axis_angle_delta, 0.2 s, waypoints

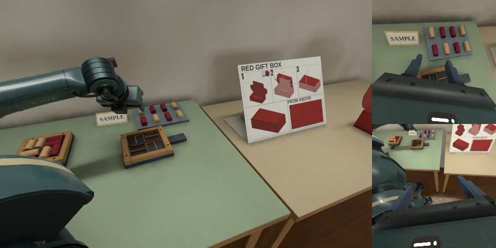R 249 -282 1215, 35 70 -62, 92 -37 10, 110. L 418 483 971, 57 37 -74, 55 -84 0, 58. Base. Head 34 34. Camera 102 51 1248, 68 47 -56, 57 -82 0

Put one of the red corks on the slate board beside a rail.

right position: 0.0 0.0 0.0
left position: 0.0 0.0 0.0; rotation: 0.52 -0.81 0.28 0.1
base: -0.6 1.5 -1.8
